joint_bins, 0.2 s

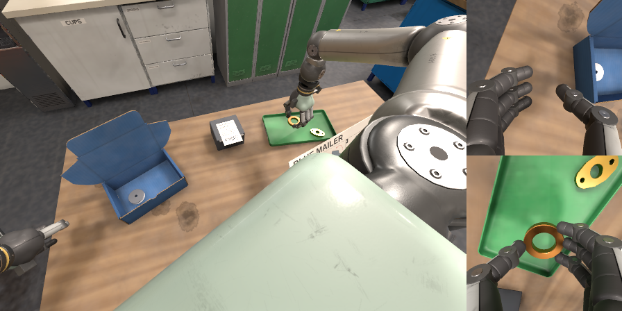R joints 92 82 -117 83 -65 4 -89, 400 -613 81, -1 1 -100, -100 0 1, 47, tips 0 -33 144, 23 24 146, 0 31 146, -23 21 145. L joints 99 69 -126 125 -32 -24 -143, 509 254 143, 48 -24 -84, -13 -97 21, 31, tips 0 25 145, 23 -23 147, 0 -24 147, -23 -24 146. Torso joints 808. Base. Head -39 57. Camera 108 -45 721, 42 -34 -84, -63 -78 0

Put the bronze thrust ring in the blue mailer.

134 133 138 156 113 117 149 66 128 128 128 128 128 128 128 128 128 128 128 128 128 128 128 128 128 128 128 62 128 128 128 128 128 128 128 128 128 128 128 128 128 128 128 128 128 128
